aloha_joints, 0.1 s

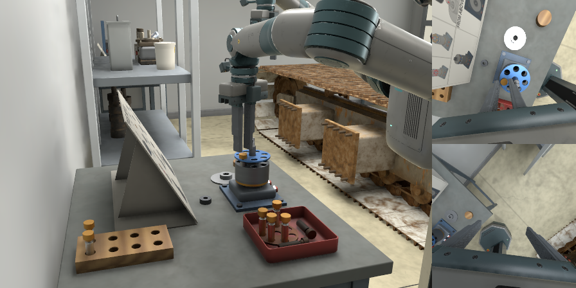R joints 145 69 -110 106 -62 114 -100, 442 -459 332, 0 0 -100, -64 -77 0, 128. L joints 112 21 -103 99 110 -83 22, 578 44 156, 0 0 -100, -79 -61 0, 26. Torso joints 641. Base. Camera 703 1032 470, -5 -95 -30, -100 6 -1
[1.963, 0.359, -1.792, 1.722, 1.919, -1.445, 0.390, 0.20, 2.523, 1.198, -1.920, 1.846, -1.088, 1.992, -1.749, 1.00, 0.641, 0.000, 0.000, 0.000]

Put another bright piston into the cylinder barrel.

[2.027, 0.370, -1.767, 1.691, 1.986, -1.504, 0.377, 0.20, 2.524, 1.198, -1.920, 1.846, -1.088, 1.993, -1.749, 1.00, 0.641, 0.000, 0.000, 0.000]
